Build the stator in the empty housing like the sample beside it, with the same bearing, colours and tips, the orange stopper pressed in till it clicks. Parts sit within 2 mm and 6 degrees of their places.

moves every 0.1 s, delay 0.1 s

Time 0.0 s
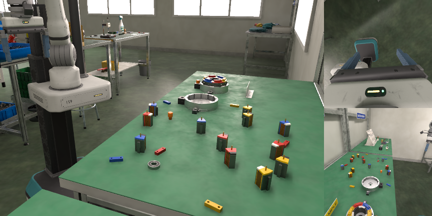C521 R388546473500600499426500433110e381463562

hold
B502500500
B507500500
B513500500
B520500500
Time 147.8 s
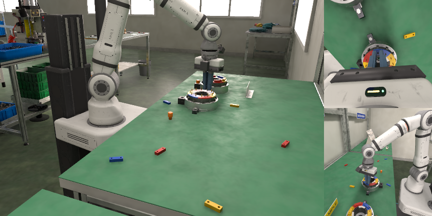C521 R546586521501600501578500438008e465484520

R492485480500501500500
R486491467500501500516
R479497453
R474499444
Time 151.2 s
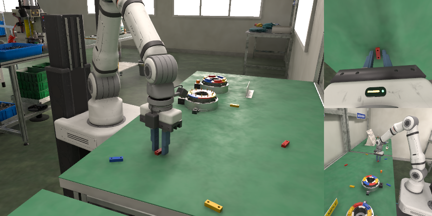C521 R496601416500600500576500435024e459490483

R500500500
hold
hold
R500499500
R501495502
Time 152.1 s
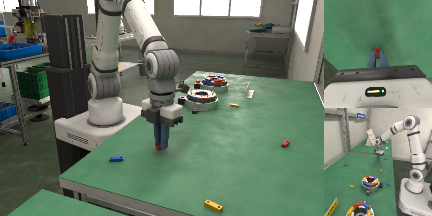C521 R498596418500600500574500433011e458488487

R525462551500513500500
R528475556500514500500
R528487558501514500500
R528497558501514499500
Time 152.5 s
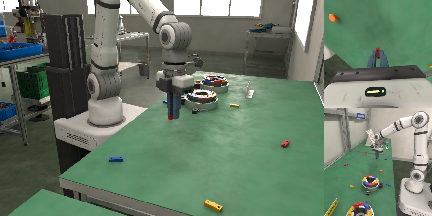C521 R509581441500600499560499420011e453483505

R529500558501515499500
R529502558501515500500
R529504558501514500500
R529505558501514500500
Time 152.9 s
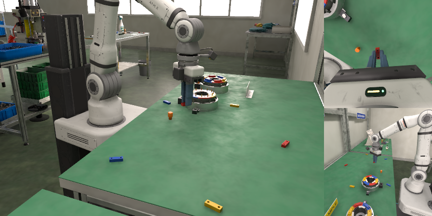C521 R521581464500600499542499409011e452482511

R528505558501515499500
R528505558501515499500
R528504556501514500500
R524503548500512500500
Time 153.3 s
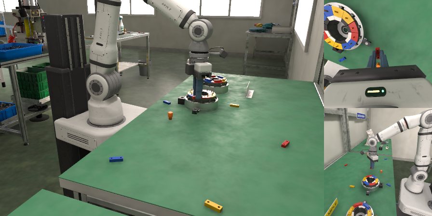C521 R533583487501600499523499403011e456482515

R519504538500509500500
R512502523501506499500
R507501512
hold
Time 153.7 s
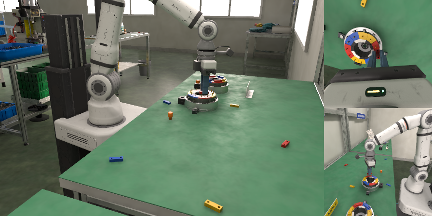C521 R540583500501600500512500401011e459483516

hold
hold
R500501500
R500502500
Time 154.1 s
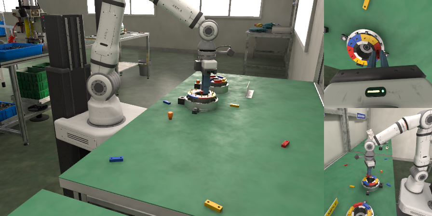C521 R541584501501600500511500401011e459483516

R500504500
R500504500
R500505500
R500504500
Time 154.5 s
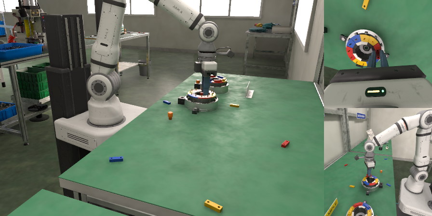C521 R541585501501600500511500401011e460483516

R500504500
R500504500
R500504500
R500503500
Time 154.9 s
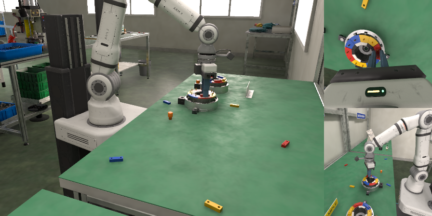C521 R541587501501600500511500401011e461483516

hold
hold
R500501500500501500510
R500501500500501500507
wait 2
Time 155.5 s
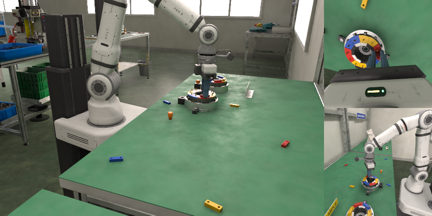C521 R541588501501600500511500401018e461483516

R499496500
R499491499
R496486495
R491484488
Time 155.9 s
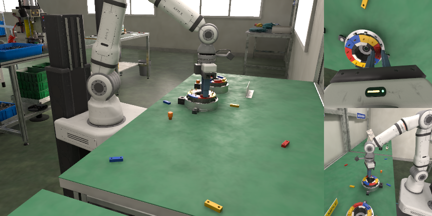C521 R540585501501600500511500401018e459483516

R482486476500500500507
R473492463
R466498454500499501500
R463500450
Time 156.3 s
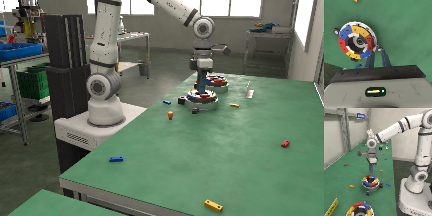C521 R532581489501600500511500401025e451481515

R462500448
R461500446
R460500446
R460500446
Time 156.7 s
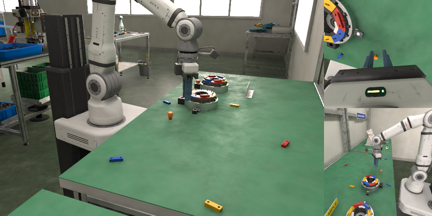C521 R516581469501600501511501401025e447481514

R460500447
R461500446
R461501446499499500500
R461501446
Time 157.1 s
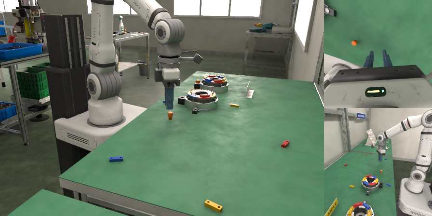C521 R499581447501600500512500401025e446481510

R460501446
R460501446
R461507446
R462516447
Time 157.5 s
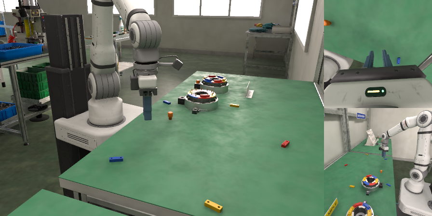C521 R483581426501600500512500401025e448483500

R465526451499499501500
R469532458
R478529470
R488520483
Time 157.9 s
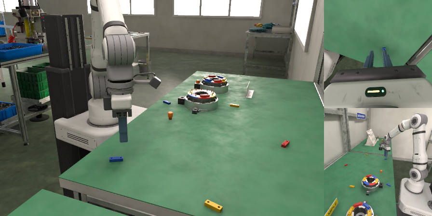C521 R469592408501600500513500401025e448487484

R495510493
hold
R500501499
hold
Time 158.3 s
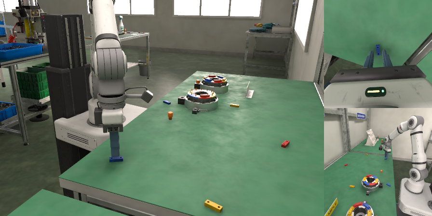C521 R466596405501600499513499401025e448488482

hold
R500504500
R500508500
R500512500
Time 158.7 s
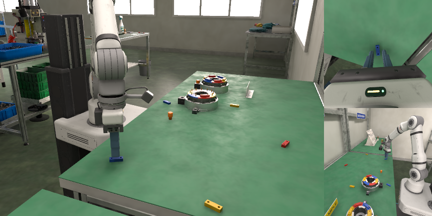C521 R467596405500600499513499401025e448489481

R501512500
R500508500
R500505500500500500475
hold
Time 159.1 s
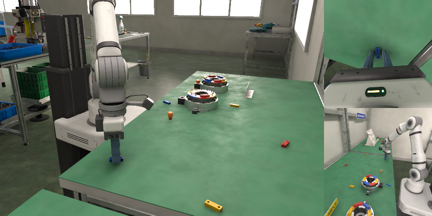C521 R467600405500600499513499401025e449490479

hold
hold
hold
hold
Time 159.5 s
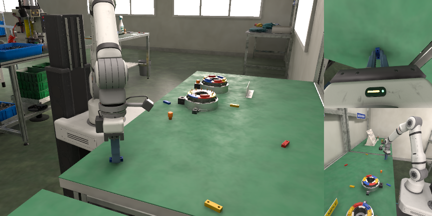C521 R467601405500600499513499401011e449490479

R500499501
R501495503
R504489506500502500500
R510476516500505500500
R517464529500509500500
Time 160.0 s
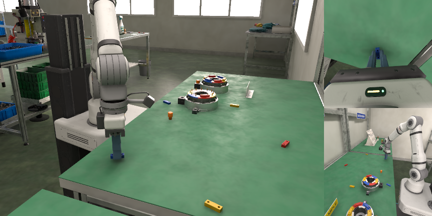C521 R469596408500600499510499401011e449488484

R525458542500512500500
R530461550501515500500
R533474554501516500500
R534486557501517500500
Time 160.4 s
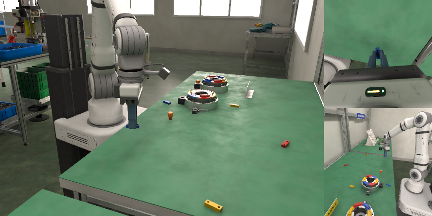C521 R480582427500600499490499400011e447482503

R534495557501517500500
R534499556501517499500
R534500556501517499500
R534501556501517499500
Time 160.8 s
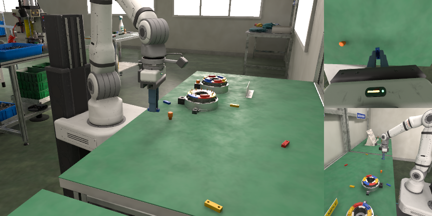C521 R495580449500600499467499406011e443481515

R534501557501517500500
R534502557501517500500
R534503557500517500500
R534504556500517499500
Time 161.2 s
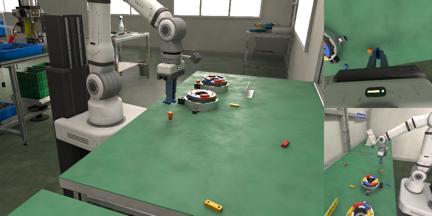C521 R509581472500600499446499416011e441481519

R534504556501517499500
R534504556501517499500
R533505554501516499500
R530504549501515499500
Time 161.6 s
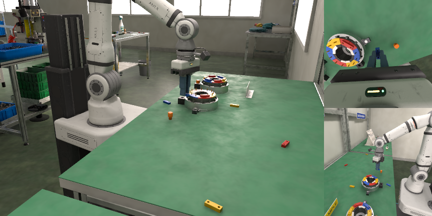C521 R523583494501600499427500431011e444481518

R523504537501511500500
R516503525501507500500
R508502512501504500500
R503501505
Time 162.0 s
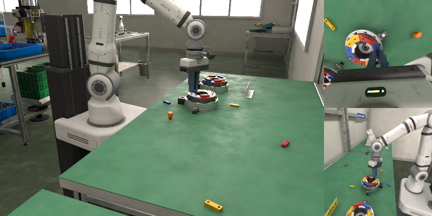C521 R530584505500600500420500440011e449481518

hold
hold
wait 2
R500502500
R500503500
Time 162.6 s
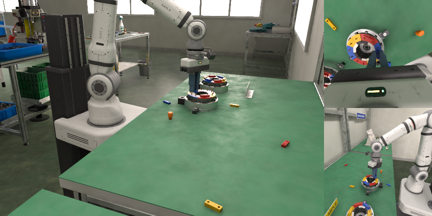C521 R530584505501600500420501440011e450481518

R500504500
R500505500
R500505500
R500505500
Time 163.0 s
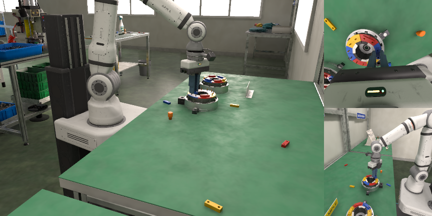C521 R530586505500600500420500440011e451481518

R500504500
R500504500
hold
hold
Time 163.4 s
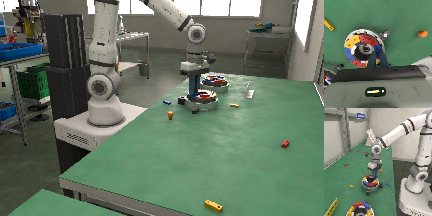C521 R530588505500600500420500440011e452481518

hold
R500500500500500500510
R500500500500500500507
hold
hold
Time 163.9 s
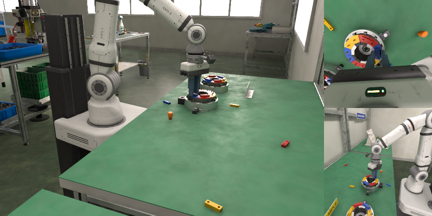C521 R530588505500600500420500440019e452481518

R500499500
R500496500
R500490497
R500484494
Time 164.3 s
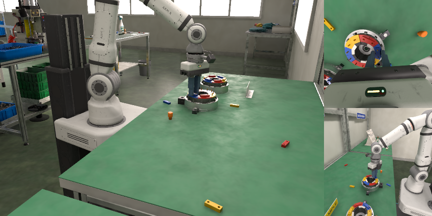C521 R530586505501600500420500440018e451481518

R499484483500499500500
R499489468500498500500
R499495452500497500507
R499499440500497500500
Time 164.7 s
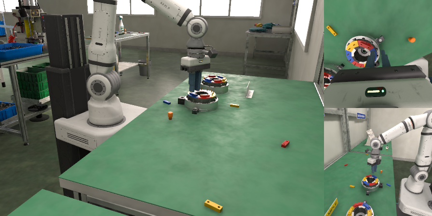C521 R530581496501600500421501439018e449481517

R498500434500497500500
R498500431499497500500
R498500431499497500500
R498501431499497500500
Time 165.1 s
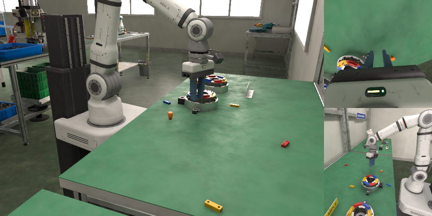C521 R528581466501600501424501435025e456483509

R498501431499497500500
R498501431499496500500
R498500431499496500500
R498501430499497501500
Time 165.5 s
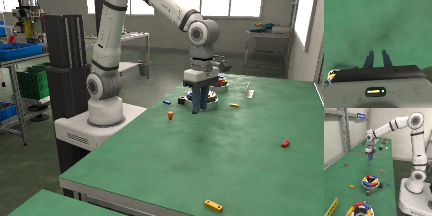C521 R527581438501600500427501432025e464487496

R498501431499497501500
R499501431499497500500
R499500431499496500500
R499500431499496500500
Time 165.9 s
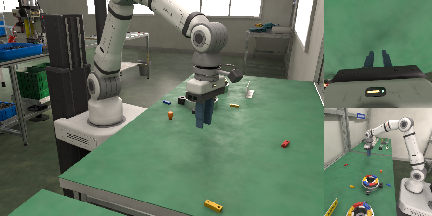C521 R525581410501600500430500428025e471495480

R499501431499497500500
R498502431500497500500
R498507431500497500500
R499516432499497500500
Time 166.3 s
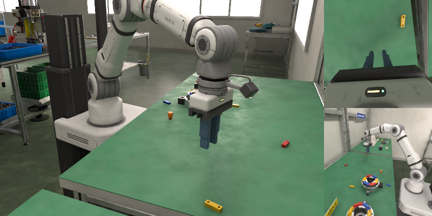C521 R524582382500600500434501425025e476509460

R499525439499497500500
R499531449
R499529464499498500500
R500520480
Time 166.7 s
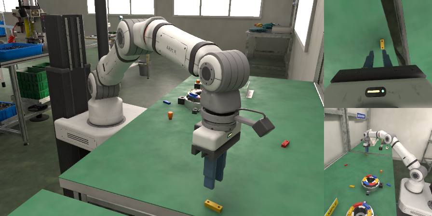C521 R522593361500600500436500423025e480531443

R501509493
hold
R500500500
hold
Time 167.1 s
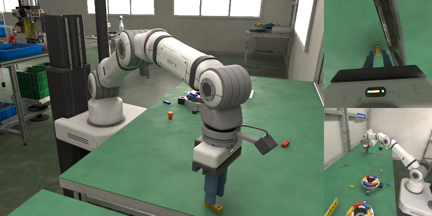C521 R523595359500600499437500423025e480533442

hold
R500504500
R500508500
R500511500
R500511500
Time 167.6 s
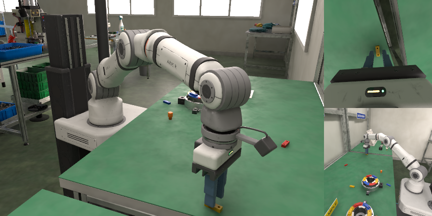C521 R523597359500600499437499423025e480533441

R500509500
R500505500500500500475
R500502501
hold
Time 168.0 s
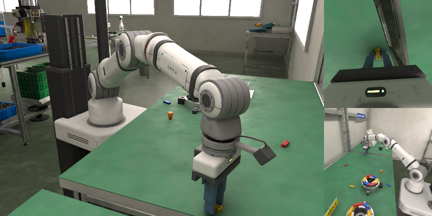C521 R523600359500600499437499423023e480534441

hold
hold
hold
R500499500
R500495502500499500500
